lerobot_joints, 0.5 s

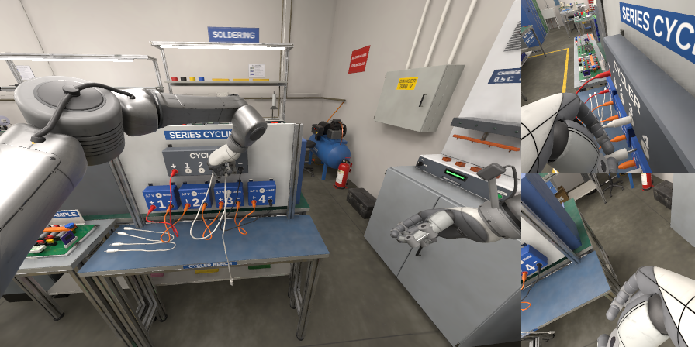R joints 87 126 -95 127 -55 42 -121, 416 -345 1030, 5 81 -58, 77 -40 -50, 10, tips 17 32 122, 18 70 124, 7 47 80, -11 44 72. L joints 115 31 -99 62 -90 100 -29, 725 74 1057, 40 -7 -92, 9 -99 12, 0, tips 17 -36 123, 20 -56 124, 7 -49 67, -11 -47 60. Torso joints 611. Base. Camera 147 -10 1341, 90 -7 -44, -8 -100 0
{"right_j1.pos": 87.5, "right_j2.pos": 126.0, "right_j3.pos": -95.5, "right_j4.pos": 126.9, "right_j5.pos": -55.0, "right_j6.pos": 42.4, "right_j7.pos": -120.8, "right_grip.pos": 10, "right_thumb_x.pos": 16.6, "right_thumb_y.pos": 31.7, "right_thumb_z.pos": 122.1, "right_index_x.pos": 17.8, "right_index_y.pos": 70.1, "right_index_z.pos": 123.8, "right_middle_x.pos": 6.9, "right_middle_y.pos": 46.8, "right_middle_z.pos": 79.7, "right_ring_x.pos": -10.6, "right_ring_y.pos": 43.7, "right_ring_z.pos": 71.5, "left_j1.pos": 114.9, "left_j2.pos": 31.2, "left_j3.pos": -99.3, "left_j4.pos": 61.8, "left_j5.pos": -90.1, "left_j6.pos": 99.7, "left_j7.pos": -29.3, "left_grip.pos": 0, "left_thumb_x.pos": 17.2, "left_thumb_y.pos": -36.0, "left_thumb_z.pos": 122.7, "left_index_x.pos": 19.8, "left_index_y.pos": -55.6, "left_index_z.pos": 124.1, "left_middle_x.pos": 6.8, "left_middle_y.pos": -48.8, "left_middle_z.pos": 67.1, "left_ring_x.pos": -11.0, "left_ring_y.pos": -46.5, "left_ring_z.pos": 59.9, "t1.pos": 611.0, "forward.pos": 0.0, "left.pos": 0.0, "turn_left.pos": 0.0}

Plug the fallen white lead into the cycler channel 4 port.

{"right_j1.pos": 87.5, "right_j2.pos": 126.0, "right_j3.pos": -95.5, "right_j4.pos": 126.8, "right_j5.pos": -55.0, "right_j6.pos": 42.4, "right_j7.pos": -120.9, "right_grip.pos": 10, "right_thumb_x.pos": 16.9, "right_thumb_y.pos": 31.4, "right_thumb_z.pos": 122.0, "right_index_x.pos": 17.7, "right_index_y.pos": 70.1, "right_index_z.pos": 124.1, "right_middle_x.pos": 6.8, "right_middle_y.pos": 47.0, "right_middle_z.pos": 79.9, "right_ring_x.pos": -10.6, "right_ring_y.pos": 43.6, "right_ring_z.pos": 70.9, "left_j1.pos": 114.9, "left_j2.pos": 31.2, "left_j3.pos": -99.3, "left_j4.pos": 62.0, "left_j5.pos": -90.4, "left_j6.pos": 99.4, "left_j7.pos": -29.1, "left_grip.pos": 0, "left_thumb_x.pos": 18.2, "left_thumb_y.pos": -48.9, "left_thumb_z.pos": 116.7, "left_index_x.pos": 22.9, "left_index_y.pos": -40.6, "left_index_z.pos": 114.1, "left_middle_x.pos": 6.8, "left_middle_y.pos": -49.8, "left_middle_z.pos": 65.1, "left_ring_x.pos": -11.0, "left_ring_y.pos": -47.5, "left_ring_z.pos": 57.9, "t1.pos": 611.1, "forward.pos": 0.1, "left.pos": 0.0, "turn_left.pos": 0.0}
